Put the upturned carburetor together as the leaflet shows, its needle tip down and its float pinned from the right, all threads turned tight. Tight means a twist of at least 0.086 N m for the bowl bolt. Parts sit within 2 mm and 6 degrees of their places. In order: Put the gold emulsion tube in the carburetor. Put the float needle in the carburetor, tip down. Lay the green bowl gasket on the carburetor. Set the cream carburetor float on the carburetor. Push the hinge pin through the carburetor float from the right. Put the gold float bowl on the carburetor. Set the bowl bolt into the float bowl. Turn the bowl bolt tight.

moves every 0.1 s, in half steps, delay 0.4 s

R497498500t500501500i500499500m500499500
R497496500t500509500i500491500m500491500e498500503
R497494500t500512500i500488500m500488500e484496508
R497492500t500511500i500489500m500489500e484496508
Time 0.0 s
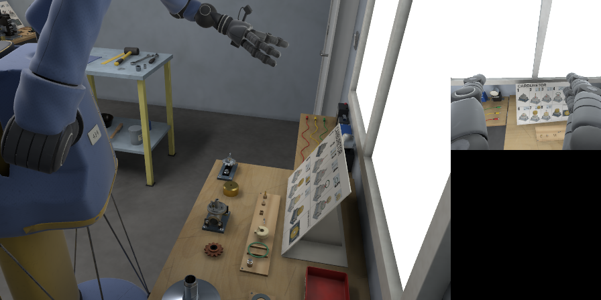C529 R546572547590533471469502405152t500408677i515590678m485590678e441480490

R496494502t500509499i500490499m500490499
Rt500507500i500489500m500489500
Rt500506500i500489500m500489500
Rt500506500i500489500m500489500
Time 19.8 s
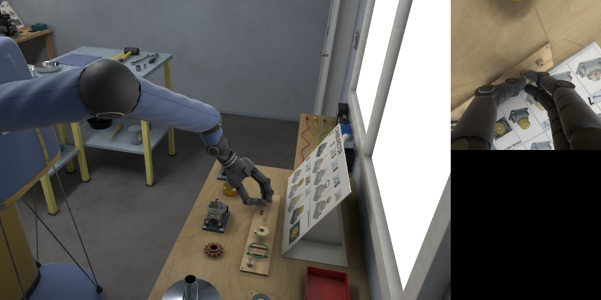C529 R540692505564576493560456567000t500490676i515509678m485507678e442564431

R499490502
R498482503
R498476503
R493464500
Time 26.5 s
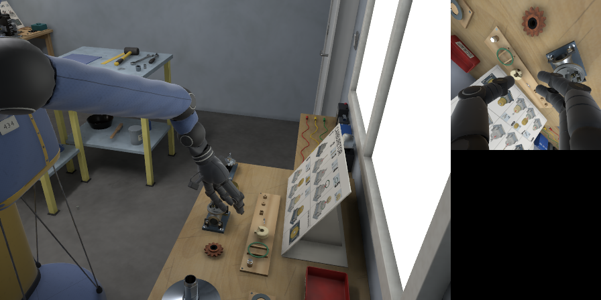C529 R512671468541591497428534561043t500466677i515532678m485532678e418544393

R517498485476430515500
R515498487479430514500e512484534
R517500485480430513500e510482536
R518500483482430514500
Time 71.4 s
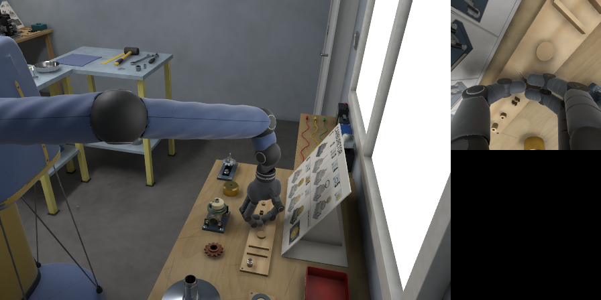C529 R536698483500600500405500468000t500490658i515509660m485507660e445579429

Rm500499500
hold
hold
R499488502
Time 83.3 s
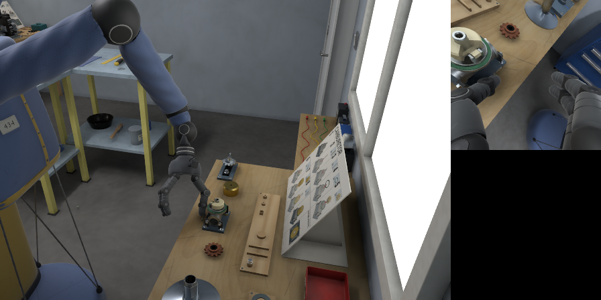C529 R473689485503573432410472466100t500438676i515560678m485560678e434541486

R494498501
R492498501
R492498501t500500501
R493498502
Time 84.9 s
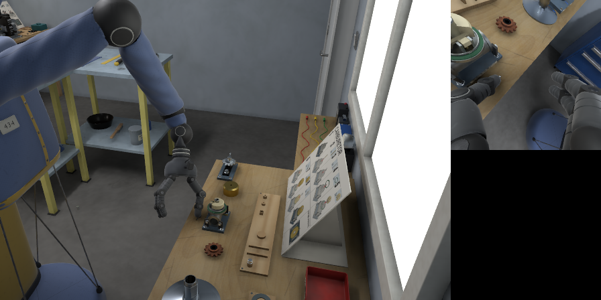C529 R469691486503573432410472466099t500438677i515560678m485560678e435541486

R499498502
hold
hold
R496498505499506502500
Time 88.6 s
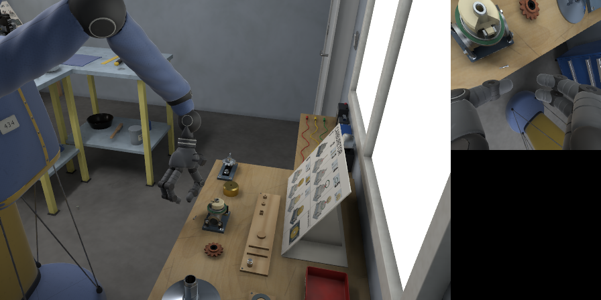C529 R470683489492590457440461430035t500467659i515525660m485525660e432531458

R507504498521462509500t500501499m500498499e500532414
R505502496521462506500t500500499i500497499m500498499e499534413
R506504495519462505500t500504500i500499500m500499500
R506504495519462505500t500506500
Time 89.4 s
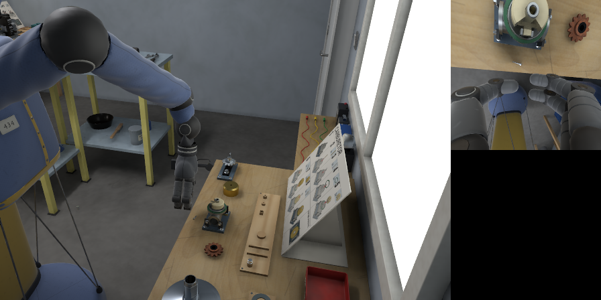C529 R474686487497599485498485401014t500480658i515516660m485516660e430539424

R507518498514474498500m500501500e496540449
R507516500507488498500t500501500
R505516504503496500500
R505516504
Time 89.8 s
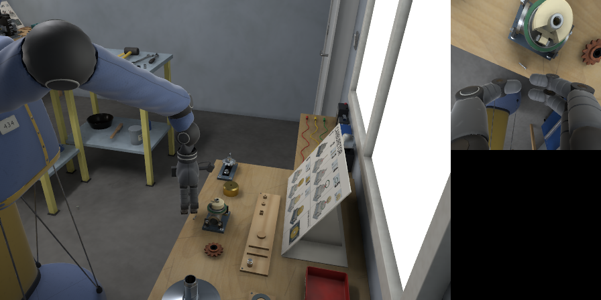C529 R476689486499600497524497403012t500481659i515516660m485516660e428545410

R502510501
hold
hold
hold
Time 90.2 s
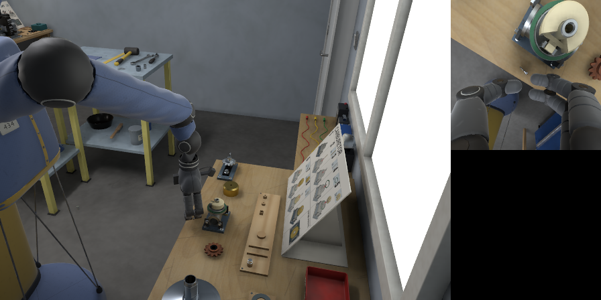C529 R478693487500600500529500404013t500482659i515517660m485517660e429549408

R500514503
R503530502
R502532501
R499524502
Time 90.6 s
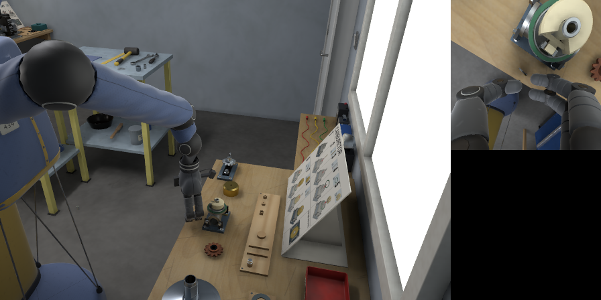C529 R478693486500600500529500404013t500482659i515517660m485517660e429549407

R498510503
hold
hold
hold
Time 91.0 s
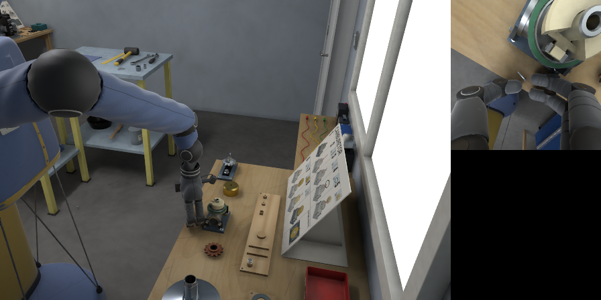C529 R478700486500600500529500404012t500482658i515517660m485517660e431554408

Rt500505500i500496500m500495500
hold
Ri500496500
Rt500504500i500495500m500495500
R499498502m500495500
Rt500503500i500495500
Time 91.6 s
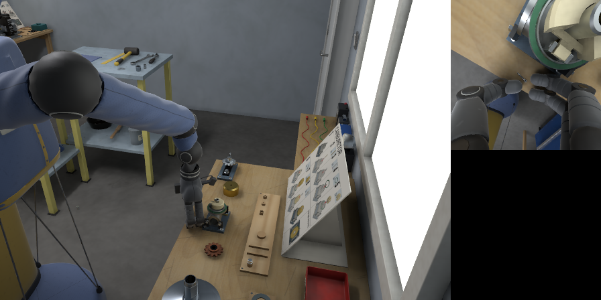C529 R478700486500600500529500404009t500484658i515516660m485515660e431554408

Rt500504500i500496500m500497500
Rt500501500i500499500m500499500
Rt500501499i500499499
Rt500501499m500499499
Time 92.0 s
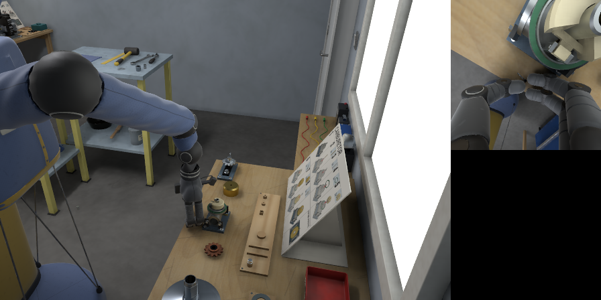C529 R478700486500600500529500404000t500489658i515510660m485509660e431554408

Ri500499500m500499500
hold
Rm500499500
R498492503
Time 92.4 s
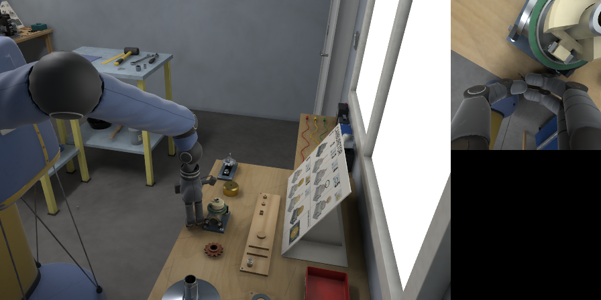C529 R478700486500600500529500404000t500491658i515508659m485507660e431554408

R498484503
R496476502
R496474502
R496480502
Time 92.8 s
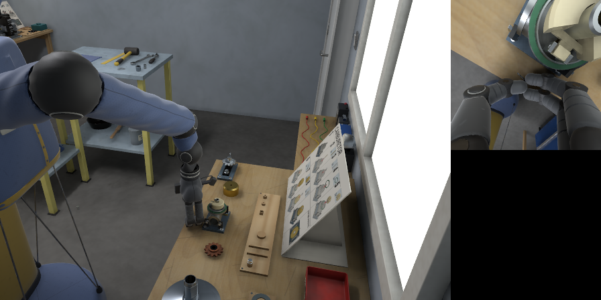C529 R478700486500600500529500404000t500491658i515508660m485506660e431554408

R499490502
R499496502
hold
hold
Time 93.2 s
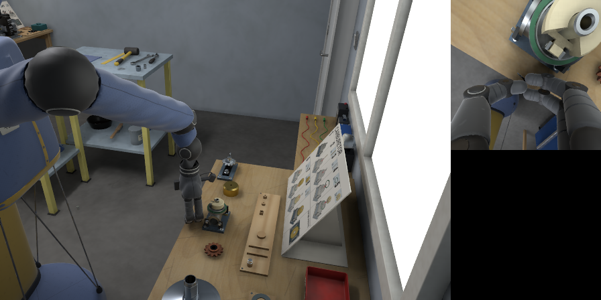C529 R478696487500600500529500404000t500491658i515508660m485506659e429551407

R494480501498498496500
R493464500496498489500
R492454497491498478500
R495456494486496466500e482450517
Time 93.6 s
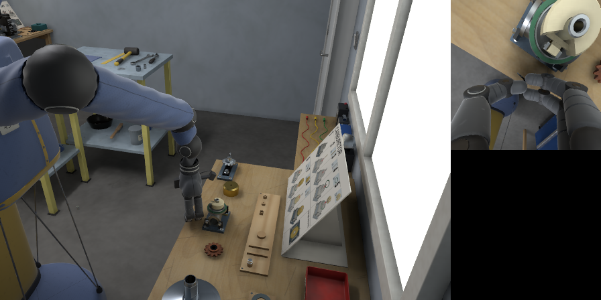C529 R478695486500600500529500404000t500491658i515508660m485506659e429551407

R499462492482496458500e487448530
R504466488480496454500e499476524
R508472486480494454500e509502517
R511478483480494454500e516500538
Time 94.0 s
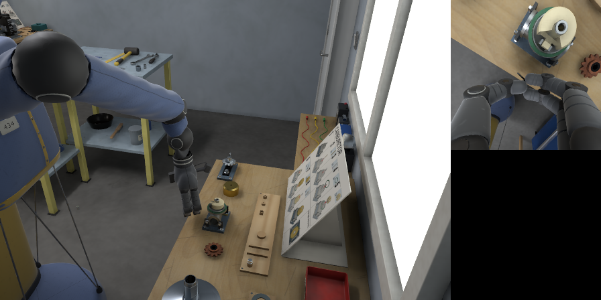C529 R477687485516599494530489405000t500491658i515508660m485506659e425542408

R515482481478496453500i500499499
R518482483477496455500
R520492487481496463500
R522502491485498471500e525500595
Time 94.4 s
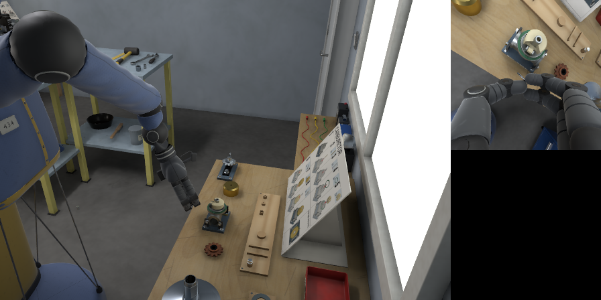C529 R480681481548586482527467410000t500491658i515508660m485506659e426538414

R520510493487500477500e525506590
R518512499491500483500e524518564
R517514501
R517514501
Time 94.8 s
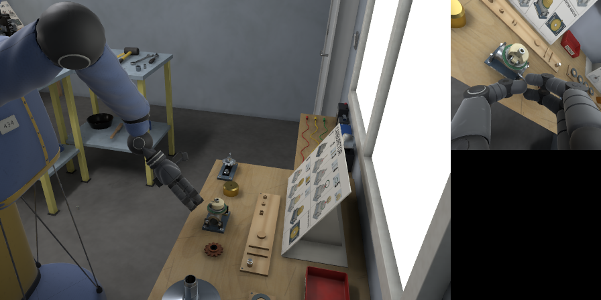C529 R485679477570567474517449416000t500491658i515508660m485506659e431536432

R510508500498500499500
hold
hold
hold
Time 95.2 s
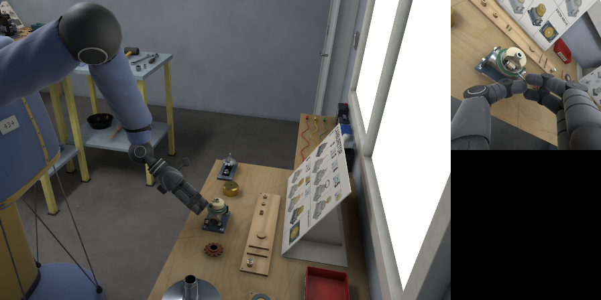C529 R490682477574561472514445418000t500491658i515508659m485506659e434540440

hold
R499500504501500498500
R501500508503502500500
R501500508503502500500
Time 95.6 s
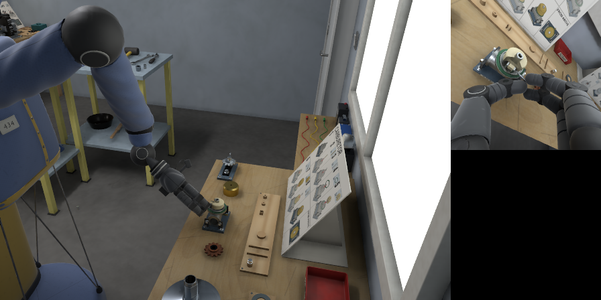C529 R490682477575560472514444418000t500491658i515508659m485506659e435540441

R501500508
R499500504501500498500
hold
hold
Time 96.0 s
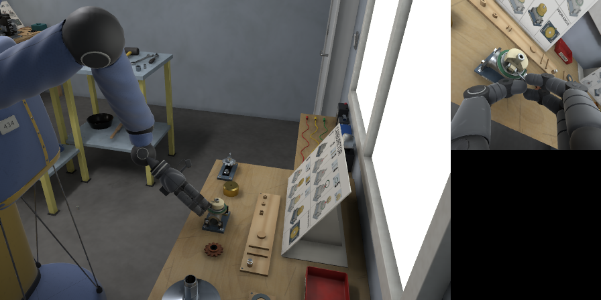C529 R491683478575560472513446417000t500491658i515508659m485506659e435541441

hold
R499496504
hold
R501498506
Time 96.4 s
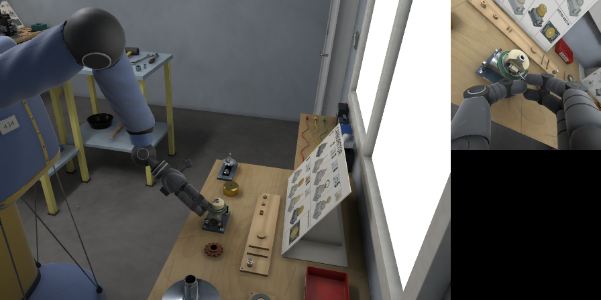C529 R491683478575560472512446417000t500491658i515508659m485506659e435541441

hold
R501498506
R500498507
R500498507
R500498507
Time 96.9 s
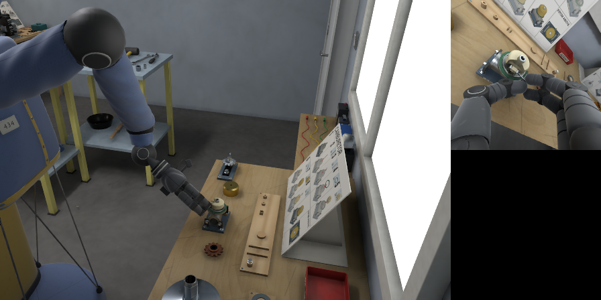C529 R491683478575560472512446417000t500491658i515508659m485506659e435541442

hold
R499496504
R499496504
R499498504
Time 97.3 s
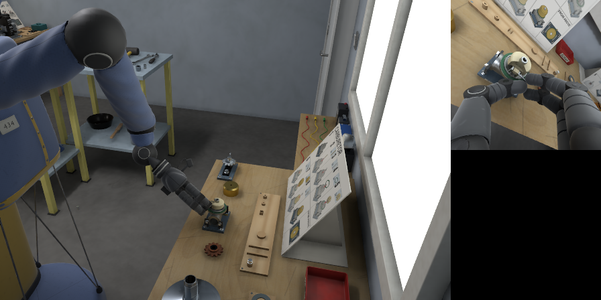C529 R492683479575560472512446417000t500491658i515508659m485506659e436541443

hold
hold
hold
R496496502i500499500
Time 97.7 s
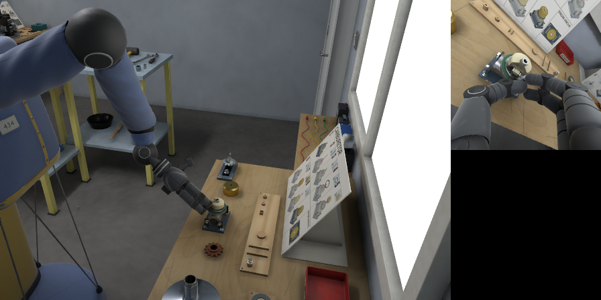C529 R492683480575560472512446417000t500491658i515508659m485506659e436541443

R493496502t500499500i500501500m500501500
R492496501t500497500i500503500m500503500
R488492503504502501500t500496500i500504500m500504500
R484488505512506504500t500495500i500504500m500505500
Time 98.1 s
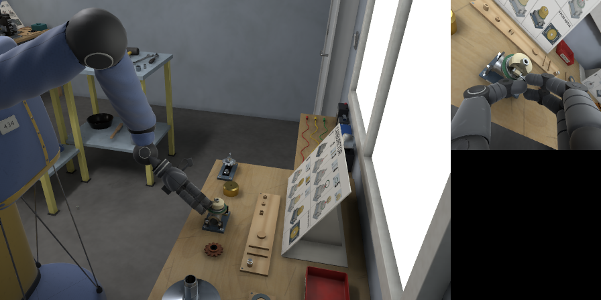C529 R492683480575560472512446417000t500491658i515508659m485506659e436541443

R486488505521512506500t500488501i500512500m500513500
R491492505528518509500m500513500
R494494508531520512500t500492500
R495496509531520512500m500505501
